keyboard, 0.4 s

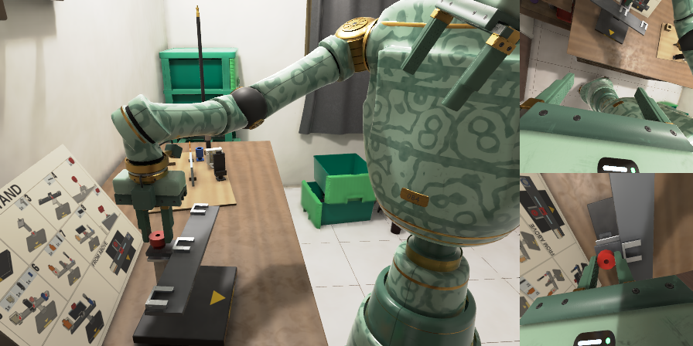R -187 359 555, 0 100 2, 100 0 -7, 29. L 220 71 470, -40 90 17, -7 -21 97, 110. Base. Camera 1302, 0 39 92, 100 0 0

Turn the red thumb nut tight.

R> w1 e46 j1 x4
